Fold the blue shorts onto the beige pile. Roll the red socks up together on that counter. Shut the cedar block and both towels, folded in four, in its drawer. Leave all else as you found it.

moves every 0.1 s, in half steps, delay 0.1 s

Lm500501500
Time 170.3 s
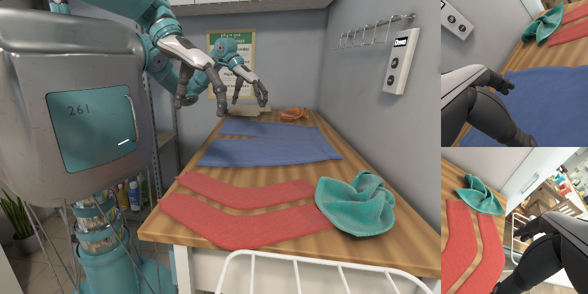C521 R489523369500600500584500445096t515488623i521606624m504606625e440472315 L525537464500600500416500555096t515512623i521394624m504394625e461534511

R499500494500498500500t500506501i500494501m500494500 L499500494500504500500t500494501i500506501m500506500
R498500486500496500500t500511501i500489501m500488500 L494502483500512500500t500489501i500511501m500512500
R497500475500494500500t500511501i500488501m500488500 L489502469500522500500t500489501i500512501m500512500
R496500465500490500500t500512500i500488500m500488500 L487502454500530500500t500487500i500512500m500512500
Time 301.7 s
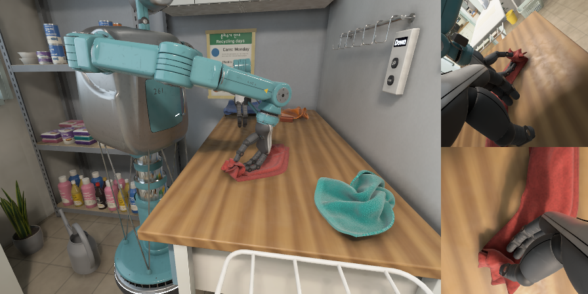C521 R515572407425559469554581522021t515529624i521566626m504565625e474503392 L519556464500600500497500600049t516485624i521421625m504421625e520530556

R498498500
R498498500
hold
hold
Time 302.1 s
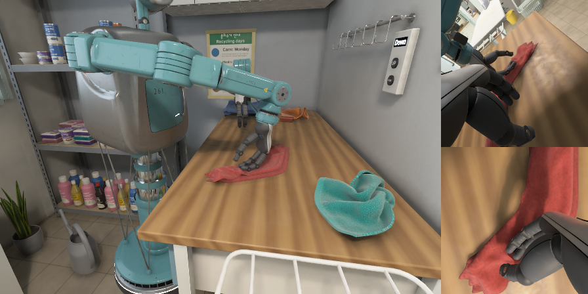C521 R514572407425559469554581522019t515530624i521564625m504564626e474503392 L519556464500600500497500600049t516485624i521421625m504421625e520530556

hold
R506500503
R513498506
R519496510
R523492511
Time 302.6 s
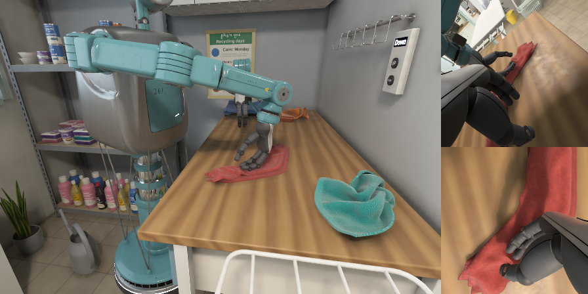C521 R517572408425558469554581522018t515530624i521564625m504564626e476504395 L519556464500600500497500600049t516485624i521421625m504421625e520530556

R519482508503500492500e504482504
R513472506506500483500
R506456501511500473500
R502450500514500467500
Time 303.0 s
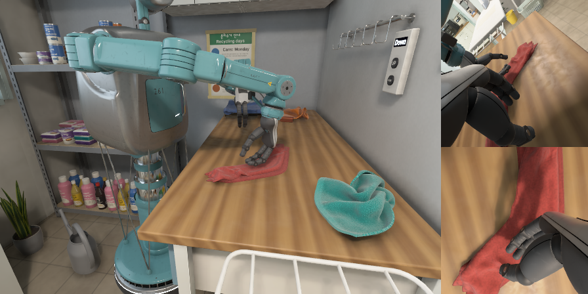C521 R520567409430565471560576525018t515530624i521564625m504564626e474498390 L519556464500600500497500600049t516485624i521421625m504421625e520530556

R498460498514500465500
R496478498514500465500
R492488497514500467500
R490492497514500467500
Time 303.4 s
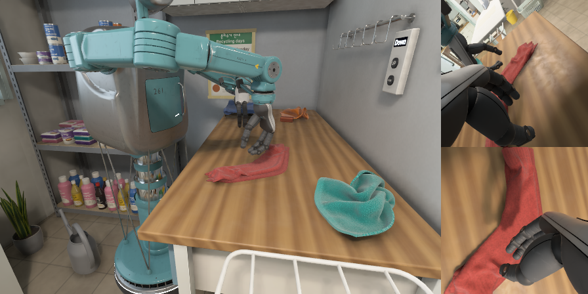C521 R520561409450584479577555532018t515530624i521564625m504564626e464493374 L519556464500600500497500600049t516485624i521421625m504421625e520530556

R487494494514500465500e440494441
R485494494516500466500
R483496492516500466500
R481498492514500467500
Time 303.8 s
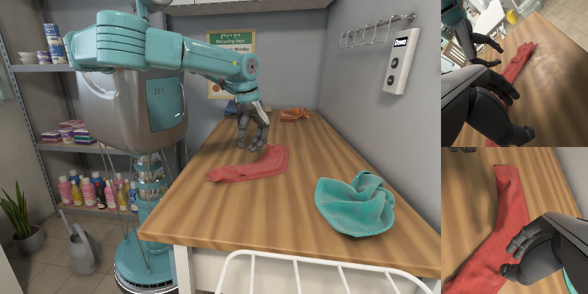C521 R518560409473595488588530537018t515530624i521564625m504564626e450493362 L519556464500600500497500600049t516485624i521421625m504421625e520530556

R477498491514500467500
R475498491514500465500
R471498489514500465500
R469500486514500467500
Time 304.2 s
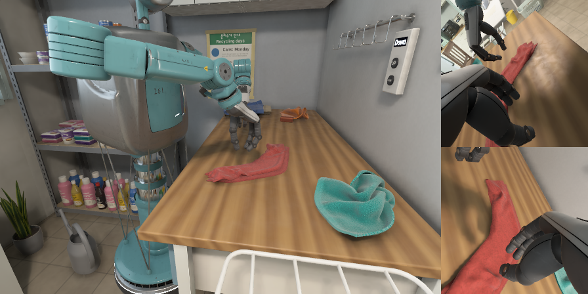C521 R514559407498600498592503538018t515530624i521564625m504564626e434498353 L519556464500600500497500600049t516485624i521421625m504421625e520530556

R473502489511500473500
R481502492508500481500
R490500497505500491500
hold
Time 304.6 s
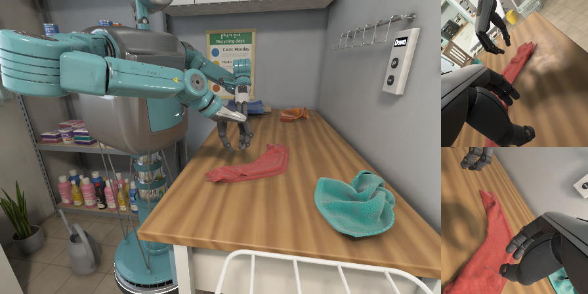C521 R510559405516599506591483538018t515530624i521564625m504564626e423502350 L519556464500600500497500600049t516485624i521421625m504421625e520530556

hold
hold
R486510498497500506500t500494500i500506500m500506500
R470520497495500511500
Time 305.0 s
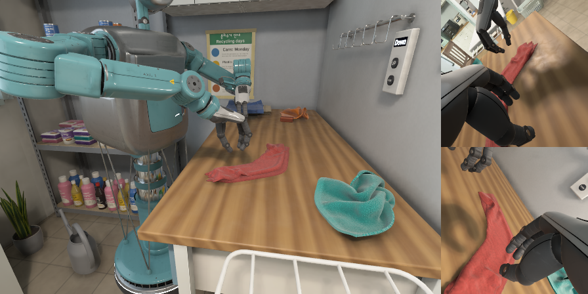C521 R509560405514599506591484538020t515529624i521565626m504565626e423502350 L519556464500600500497500600049t516485624i521421625m504421625e520530556

R464526496494500515500
R464526496494500515500
R466526498494500515500
R468524498494500513500
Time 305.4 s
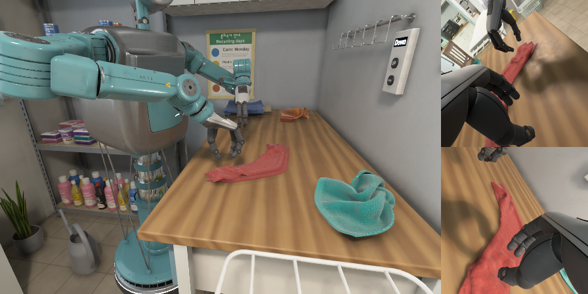C521 R501565404504600501592496538030t515524624i521570626m504570626e421502350 L519556464500600500497500600049t516485624i521421625m504421625e520530556

R480514500497500508500
hold
R498500500500500502500
R500500500
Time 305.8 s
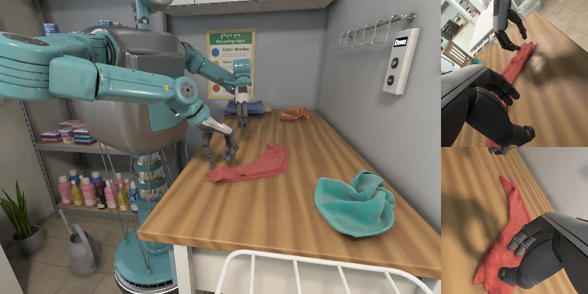C521 R498567404500600500592500538030t515524624i521570626m504570626e421502350 L519556464500600500497500600049t516485624i521421625m504421625e520530556

hold
Rt500501500i500499500m500499499
R502504496e500494498
R503508490m500499500
R504514486
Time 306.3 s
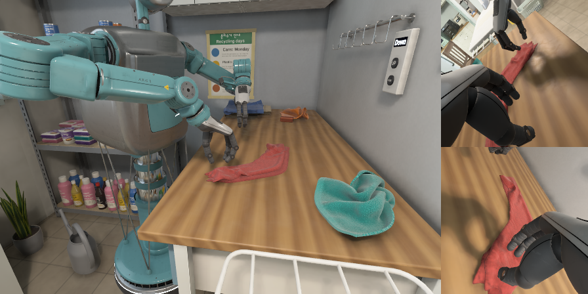C521 R498568404500600500592500538029t515525624i521569625m504569625e421501350 L519556464500600500497500600049t516485624i521421625m504421625e520530556

R502518484
R501520488
R503520492
R502520496
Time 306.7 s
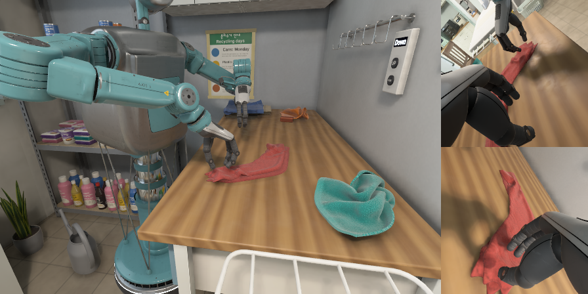C521 R499572401500600500592500538028t515525624i521569625m504569626e421503350 L519556464500600500497500600049t516485624i521421625m504421625e520530556

R500520500
R500516500
R500510500
R500506500
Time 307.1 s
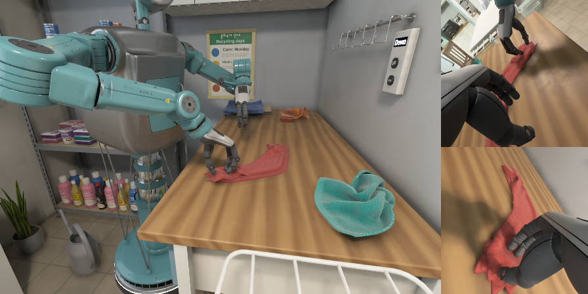C521 R499575400500600500592500538028t515525624i521569625m504569626e421504350 L519556464500600500497500600049t516485624i521421625m504421625e520530556

hold
hold
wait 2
R500502500
R500504500
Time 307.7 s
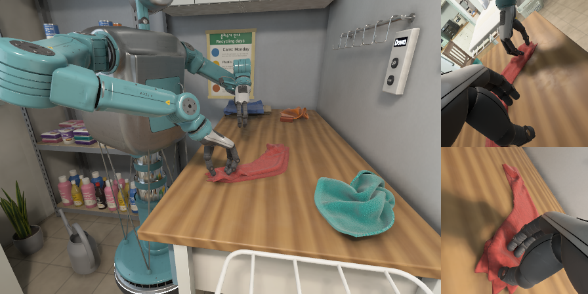C521 R499576401500600500592500538028t515525624i521569625m504568626e421505350 L519556464500600500497500600049t516485624i521421625m504421625e520530556

R500506500
R500506500
R500506500
hold
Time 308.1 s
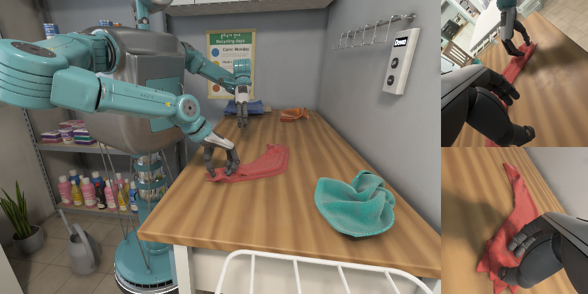C521 R499577401500600500592500538028t515525624i521568625m504568625e421505350 L519556464500600500497500600049t516485624i521421625m504421625e520530556

R500504500
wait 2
R500502500500500500500m500501500
hold
R500504500t500504500i500495500m500495500
R502504500m500496500
R504504500t500504500i500495500m500496500
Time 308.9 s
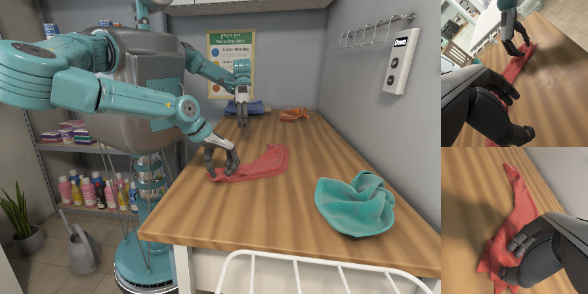C521 R499577401500600500592500538022t515528624i521565625m504565625e422506350 L519556464500600500497500600049t516485624i521421625m504421625e520530556

R506504501t500504500i500495500m500495500
R506504501t500504500i500495500
R506506501t500504500i500495500m500496500
R506506501t500504500i500495500m500496500
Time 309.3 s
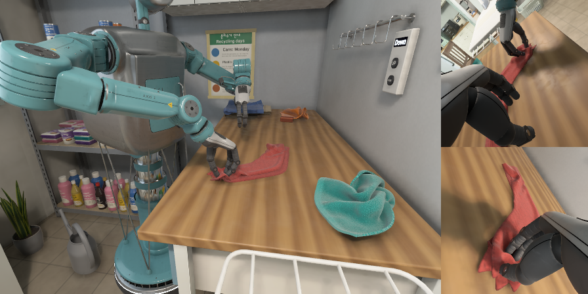C521 R501577401500600500592500538013t515531624i521560625m504560625e423506351 L519556464500600500497500600049t516485624i521421625m504421625e520530556

R504504500t500504500i500495500m500496500
R504504500t500505500i500495500m500496501
Rt500505500i500494500m500496501
Rt500505500i500494500m500496501
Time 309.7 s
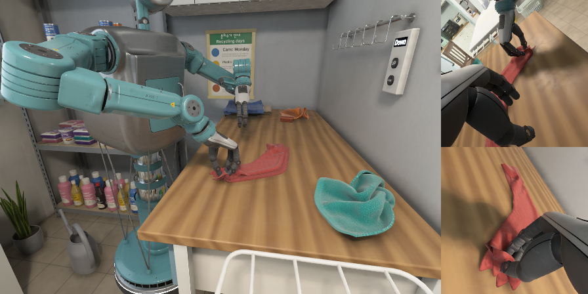C521 R502577402500600500592500538005t515535625i521554626m504555625e424506351 L519556464500600500497500600049t516485624i521421625m504421625e520530556

Rt500506500i500493499m500495500
Rt500507499i500493498m500494499
Rt500504499m500493499
Rt501512496i499493497m500496498
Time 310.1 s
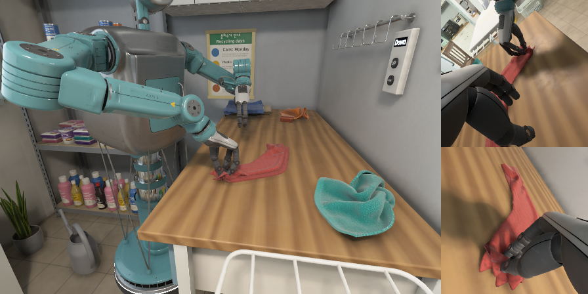C521 R502577402500600500592500538001t515535626i522550626m504551626e424506351 L519556464500600500497500600049t516485624i521421625m504421625e520530556

Rt502527490i497485493m501492495
Rt504539482i496477488m501489493
Rt505542479i495476487m501488493
Ri493479488
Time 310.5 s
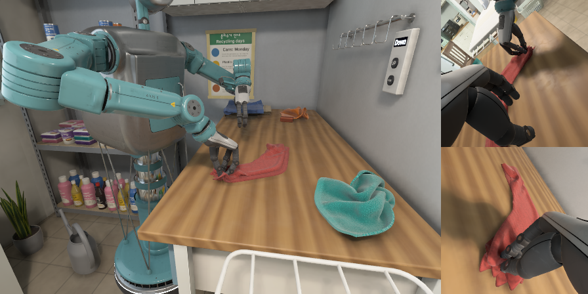C521 R502577402500600500592500538000t514536625i523548625m503550625e424506351 L519556464500600500497500600049t516485624i521421625m504421625e520530556

Ri495477487
Ri496476487
R500498500500500502500
R502494500497500508500
R504488500494500513500
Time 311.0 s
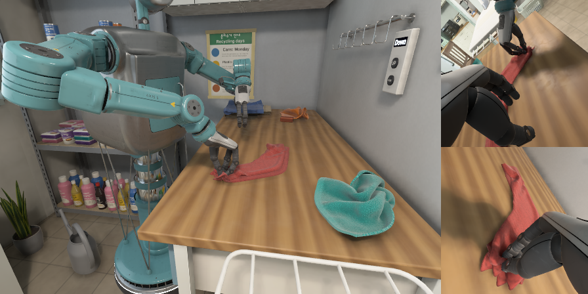C521 R501577402499600500592501538000t514537625i522549625m504550625e425505351 L519556464500600500497500600049t516485624i521421625m504421625e520530556

R508478501492500521500
R510474503489502525500
R511478505489500525500
R513484506489500525500
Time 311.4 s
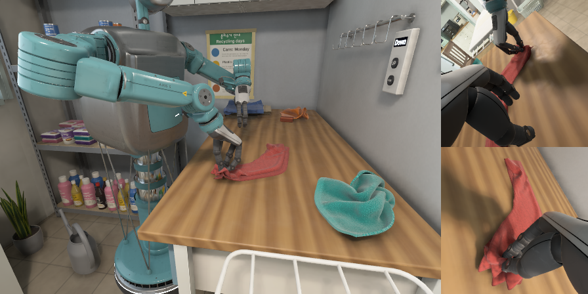C521 R502573402484598493591518537000t514537625i522549625m504550625e434500354 L519556464500600500497500600049t516485624i521421625m504421625e520530556

R515488506489500525500
R517490508489500527500
R521492508489500527500
R523494509489500525500
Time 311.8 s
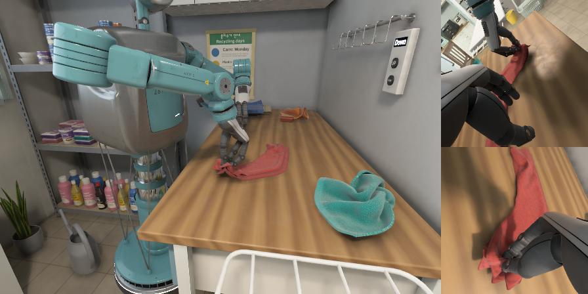C521 R505570403465593485586538535000t514537625i522549625m504550625e447497360 L519556464500600500497500600049t516485624i521421625m504421625e520530556

R523496509489500525500
R523498509489500525500
R523502511489500525500
R523506511489500525500
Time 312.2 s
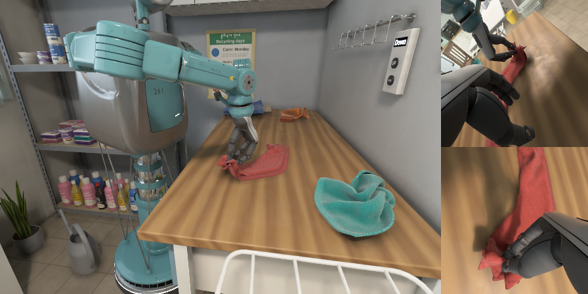C521 R509569405449583478577556531000t514537625i522549625m504550625e459497370 L519556464500600500497500600049t516485624i521421625m504421625e520530556

R525508511489500525500
R527512511489500525500
R527514511489500527500
R525518509489500525500
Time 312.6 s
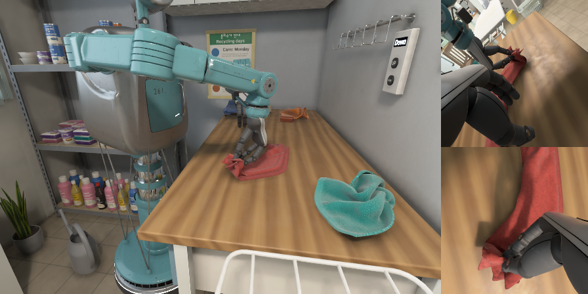C521 R514570407434570473565572526000t514537625i522549625m504550625e471500385 L519556464500600500497500600049t516485624i521421625m504421625e520530556

R521518506492500519500
R513518506494500513500
R508516503
R506512503
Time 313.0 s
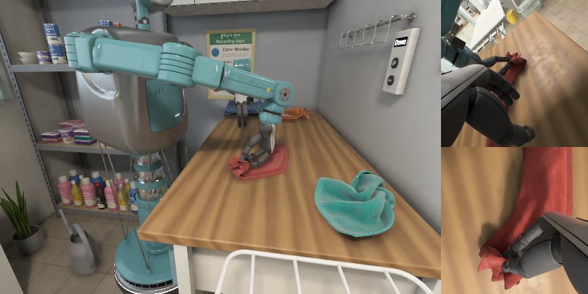C521 R518574408425559469554581522000t514537625i522549625m504550625e476505397 L519556464500600500497500600049t516485624i521421625m504421625e520530556

hold
R500502500
hold
hold
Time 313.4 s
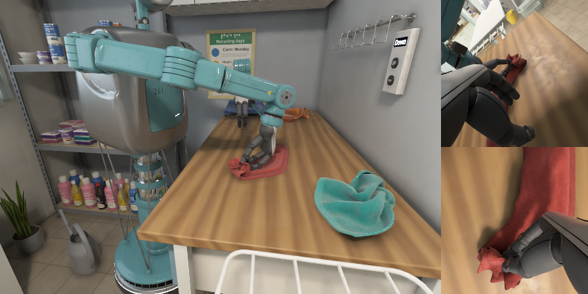C521 R518575408425559469554581522000t514537625i522549625m504550625e476506398 L519556464500600500497500600049t516485624i521421625m504421625e520530556

hold
Lm500500501
Lt515492501i500489500m500495502
Lt540473494i502470496m500477503
Lt552451478i504447482m500454496
